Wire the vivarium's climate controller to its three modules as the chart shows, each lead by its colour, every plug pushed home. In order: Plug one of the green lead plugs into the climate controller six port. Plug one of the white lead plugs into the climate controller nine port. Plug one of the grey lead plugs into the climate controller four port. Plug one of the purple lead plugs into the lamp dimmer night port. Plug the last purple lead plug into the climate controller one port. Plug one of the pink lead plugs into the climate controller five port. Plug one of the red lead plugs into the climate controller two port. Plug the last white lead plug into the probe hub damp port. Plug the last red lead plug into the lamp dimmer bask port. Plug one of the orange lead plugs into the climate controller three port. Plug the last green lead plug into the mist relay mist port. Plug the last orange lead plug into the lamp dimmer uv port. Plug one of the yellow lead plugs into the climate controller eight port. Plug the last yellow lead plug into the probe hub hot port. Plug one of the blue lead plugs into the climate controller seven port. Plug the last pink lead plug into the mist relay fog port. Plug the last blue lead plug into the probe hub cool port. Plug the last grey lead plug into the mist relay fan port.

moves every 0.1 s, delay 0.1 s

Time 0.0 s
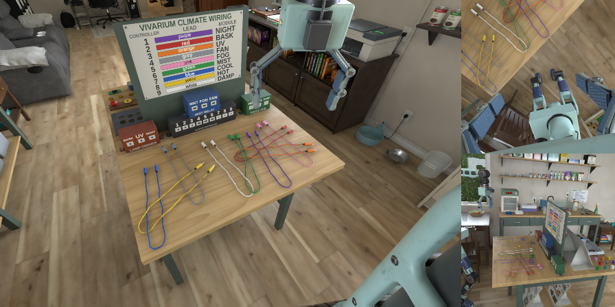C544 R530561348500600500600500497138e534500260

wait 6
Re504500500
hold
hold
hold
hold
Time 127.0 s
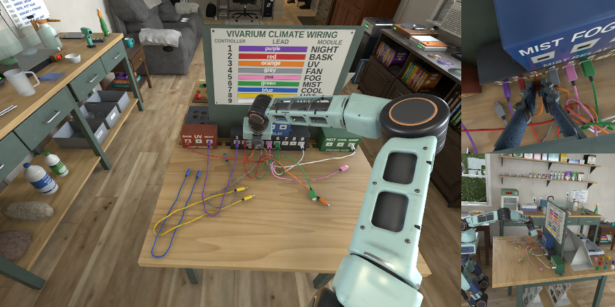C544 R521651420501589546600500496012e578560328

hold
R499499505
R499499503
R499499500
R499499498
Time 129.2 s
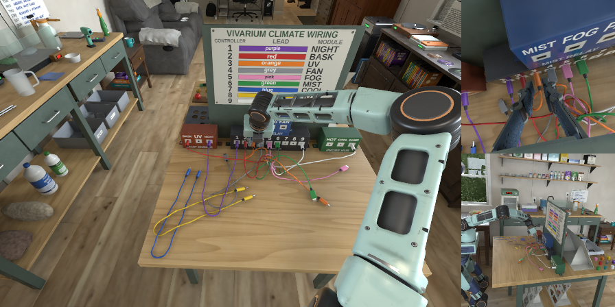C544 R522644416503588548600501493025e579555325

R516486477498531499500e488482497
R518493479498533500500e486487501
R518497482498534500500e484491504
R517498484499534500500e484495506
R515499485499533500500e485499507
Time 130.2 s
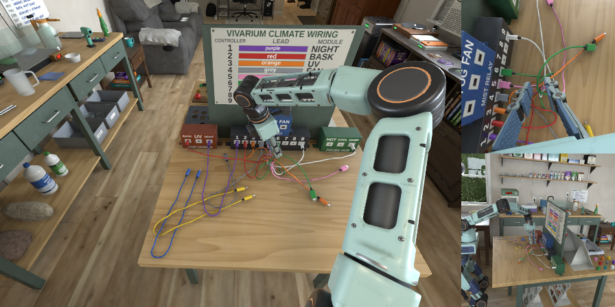C544 R539638397541590512528500404028e567546326

R515501488500533501500e498507506
R516501487500533501500e501507504
R517502487500533501500e503507503
R517502487500533501500e505506501
R518502486500533501500e508506500
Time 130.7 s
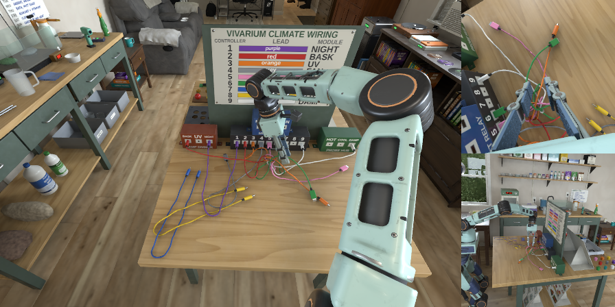C544 R548638390538591486466500406028e566549329

R518502486500533501500e511505498
R519502485500534500500e508498495
R520503484500533500500e504490492
R519502484501530501500e500484490
R519502483501529501500e488475490
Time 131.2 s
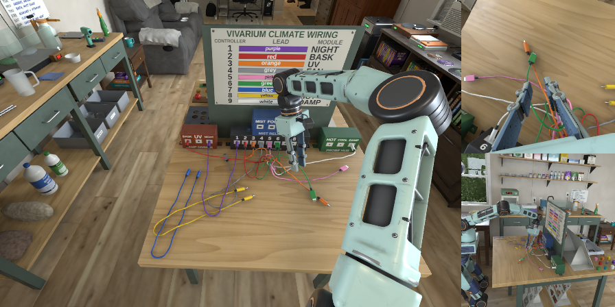C544 R558640382522592467417500444028e570549327

R521503481500530500500e475469490
R524503480501531500500e473472492
R524503480501526500500e481480492
R522505481501519500500e490487494
R514508487500511500500e494494498
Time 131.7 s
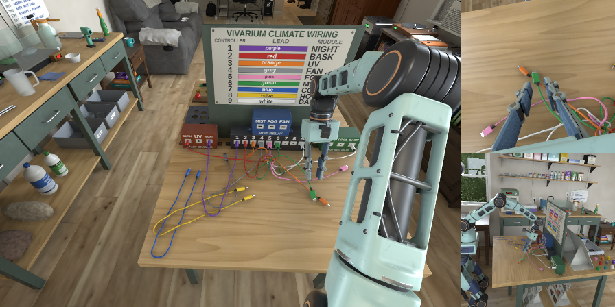C544 R570641372502593463400499492028e561536322

R505510494e496501502
R501509498e497502503
Re498501501
R500500500500500499500
hold
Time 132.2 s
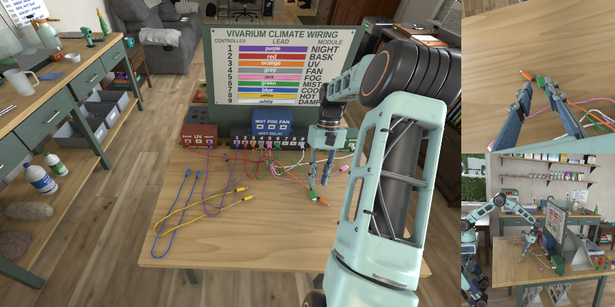C544 R572645369500593462400499498028e559535322

hold
R498504499504498493500e478488498
R495507498508495486500e450479496
R493506497510494483500e432480495
R496505497513494487500e442481488
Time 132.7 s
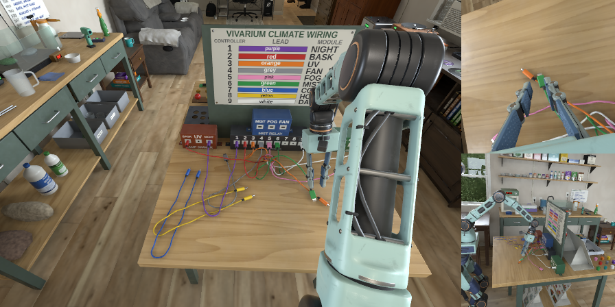C544 R571647369514594470401513495028e549531321

R498506497516491495500e464479480
R500508496516489500500e482480478
R500510496516489502500e490483480
R499510497513492502500e495489487
R500510498508495501500e498496495
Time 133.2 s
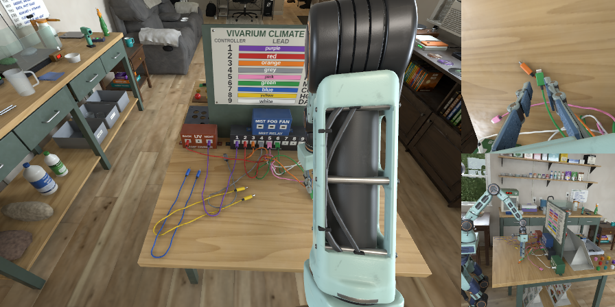C544 R570652367522598501404521484028e531521312

R500507499503498500500
R500503500
hold
hold
R500501500
R500503500
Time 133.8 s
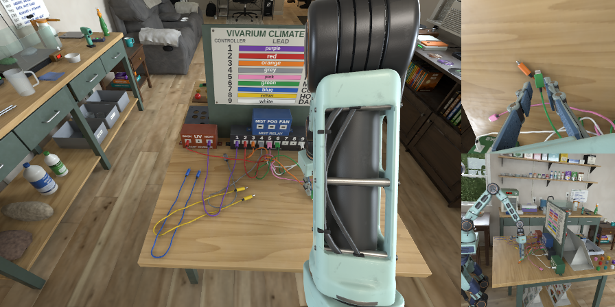C544 R570654367521598506404522482028e530520311

R500506500
R500506500e497504505
R500506500e495504505
R500505500e496503504
R500504500e498502503
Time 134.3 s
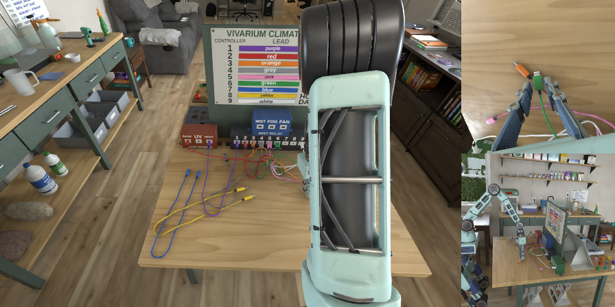C544 R570657367521598506404522482028e529521313

Re499501501
hold
R500500500500500500472
hold
hold
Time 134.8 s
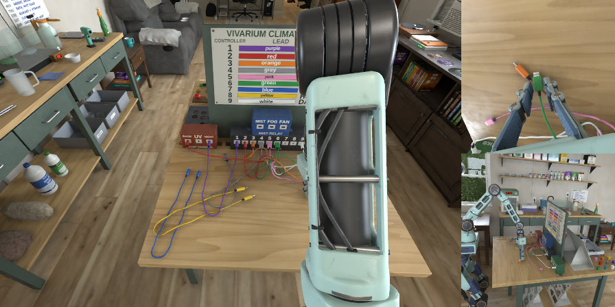C544 R570658367521598506404522482020e528522314

hold
hold
hold
R500489500
R500476501500498500500
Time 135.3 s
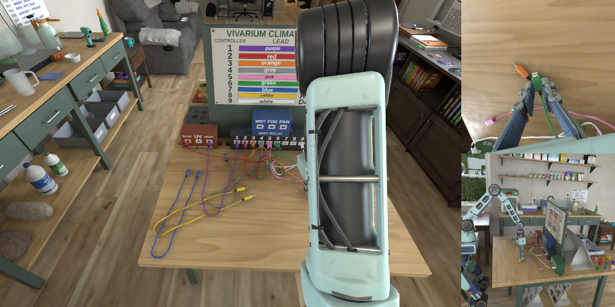C544 R570657367521598506404522482017e528522314

R501466505499488500500
R502462510497476499500
R501465515495470498500
R497472517495468498500
R492478518496468498500
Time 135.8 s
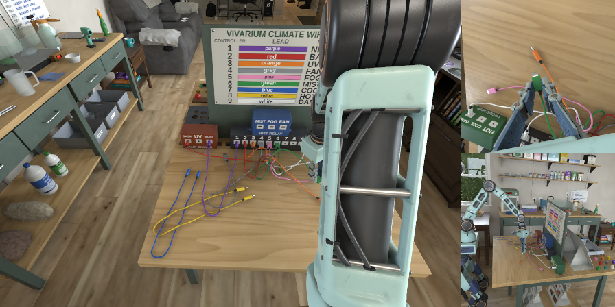C544 R570639372521597509417522448017e531515304

R488481517497467497500
R485484516497467497500
R483486516497467497500
R483488515496468498500
R483489514494467497500
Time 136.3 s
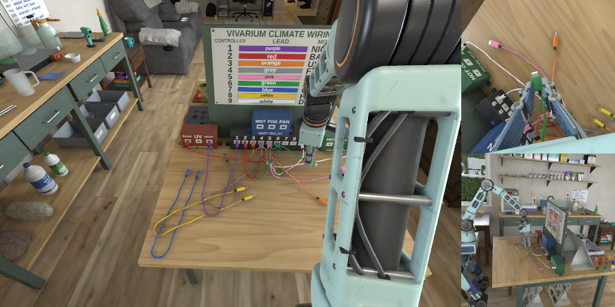C544 R561629381518597515470520407017e534512300

R483490515493467497500
R482491515493468496500
R482492515493468495500
R481492515494467494500
R482493515496467494500
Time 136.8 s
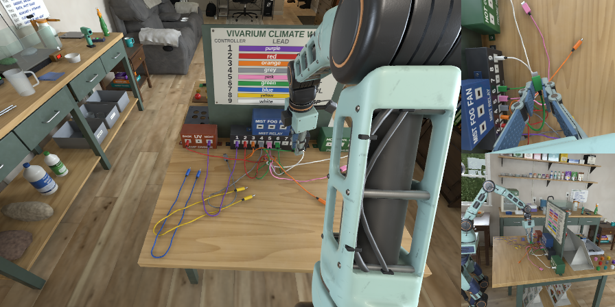C544 R553624388518597513526508404017e534514302

R481494516497466494500
R480495516499466494500
R480496516502467495500
R481496517504467497500
R481497519504467498500
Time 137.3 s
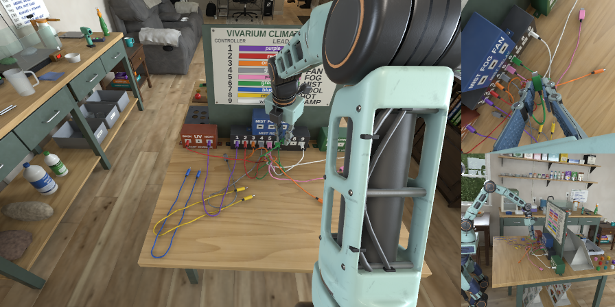C544 R542622397518596523578500438017e534514303

R478499522504466498500
R477501524505468499500e515505506
R477504525504472500500e516508511
R480507525503479500500e511511516
R486512520502489500500
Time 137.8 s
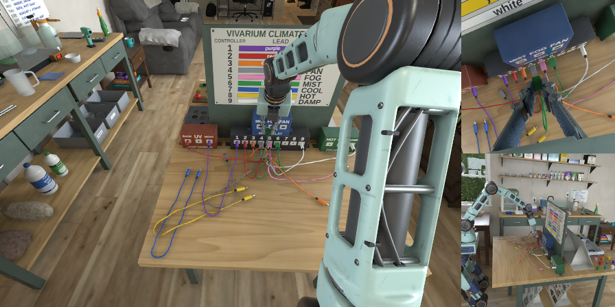C544 R530622409503593536600500491017e539516306

R492515514
R497513508
R499510504
hold
R501501500
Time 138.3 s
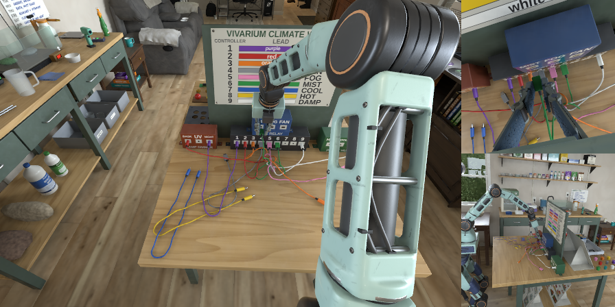C544 R527629415501593538600500497017e540521313

hold
hold
R500500500
R499500502499500497500
R497500504498500494500
R496499505497500492500
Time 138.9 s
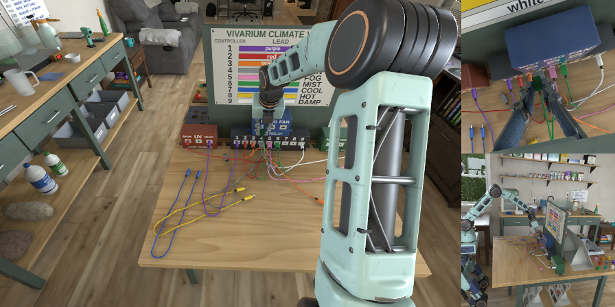C544 R527629415502593537600499497017e539522314

R498499504
R500499505500500498500
R501500505
R500501505
R500501506
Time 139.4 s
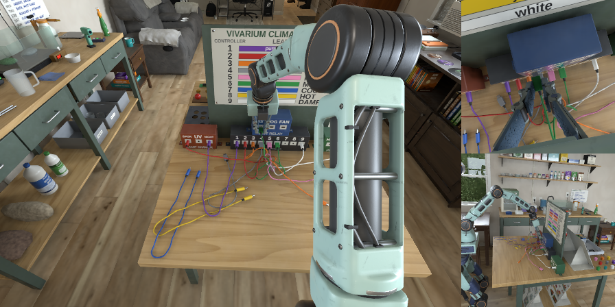C544 R526628418509593535600491497017e535524316

R500500507
R500500508
R500500510
R500500511
R501500512
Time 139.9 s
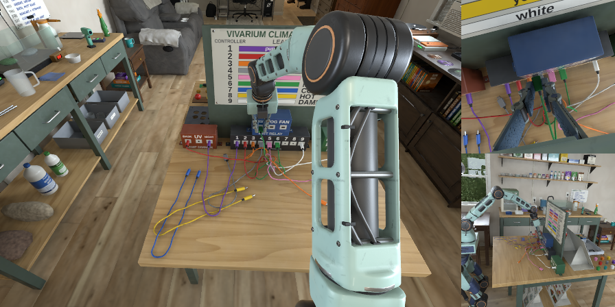C544 R526628420510594533600491497017e535526319

hold
hold
R500500507
R500500504
R500500502
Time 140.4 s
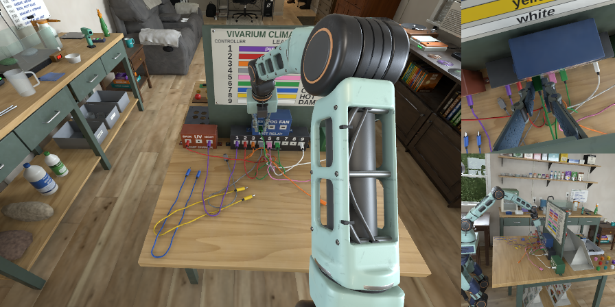C544 R526628421509594533600491496017e535527320

R500500500
R500500499
hold
hold
R500499499500500500510
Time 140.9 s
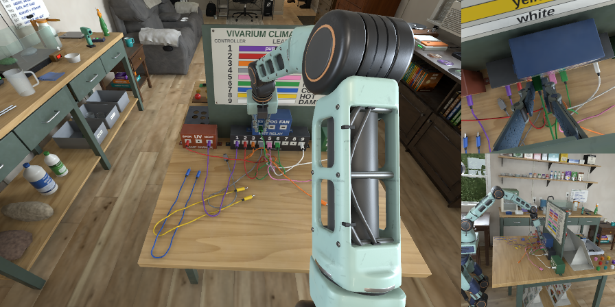C544 R526629420509593535600491497017e535525318

R500499499500500500506
hold
hold
R500497499500500501500
R501486494500500506500
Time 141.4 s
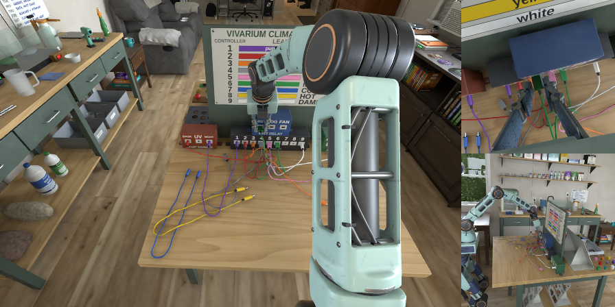C544 R526628420509593535600491497023e535525318

R506479486500503509500
R515482474501513506500
R520493467500523502500
R522502467500529500500
R524508471500532499500
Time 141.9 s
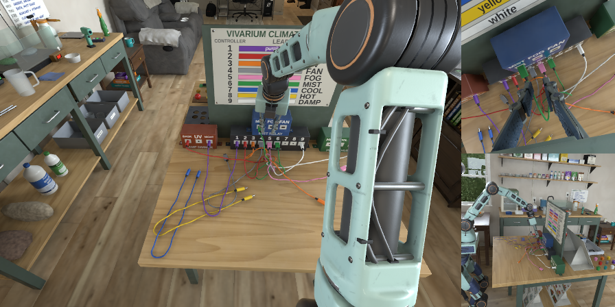C544 R533621408509593534596500473023e537517308

R523511474499534499500
R520510476499534499500
R520509478500533499500
R519509478500533499500e491504504
R519509480500533499500
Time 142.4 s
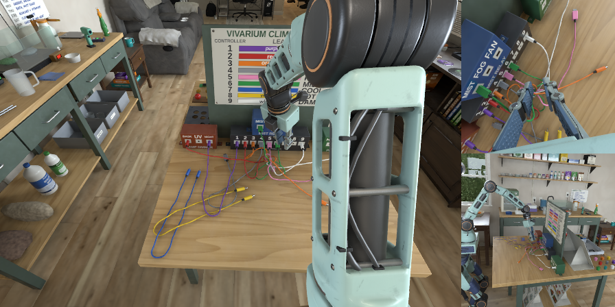C544 R545627395528593523563500422023e528515304

R519509481500534499500
R518508481500534500500
R519508480499533500500
R520509480499533499500
R520509480500533499500
